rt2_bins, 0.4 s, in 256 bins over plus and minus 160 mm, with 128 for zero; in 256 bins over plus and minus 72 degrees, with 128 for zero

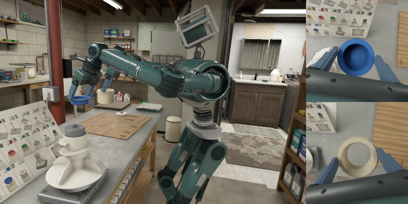R 525 -59 324, 34 -7 -94, -18 -98 1, 88. L 623 196 336, 40 -29 -87, -58 -81 0, 84. Base. Camera 488 1044 507, -20 -95 -22, -98 20 5

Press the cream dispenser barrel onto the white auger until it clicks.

0 127 192 149 128 128 136 73 128 128 128 128 128 128 82 128 128 128
